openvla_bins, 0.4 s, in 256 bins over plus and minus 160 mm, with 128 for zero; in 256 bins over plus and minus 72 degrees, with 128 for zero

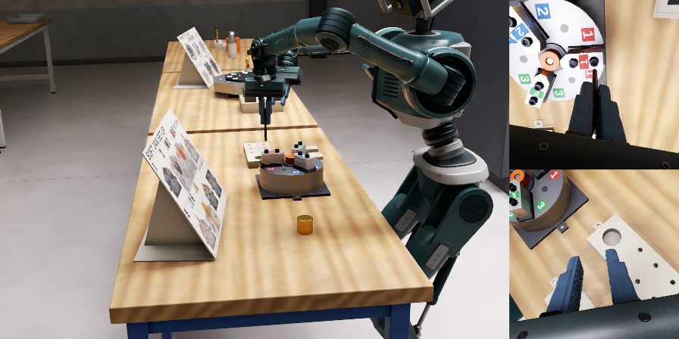R 77 -227 2198, -24 92 -30, -91 -10 41, 26. L 32 -144 1930, 2 95 32, -98 -4 20, 6. Base. Camera 692, -2 -95 -32

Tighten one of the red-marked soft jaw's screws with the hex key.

128 128 128 128 128 128 60 129 135 130 128 128 128 0 128 128 128
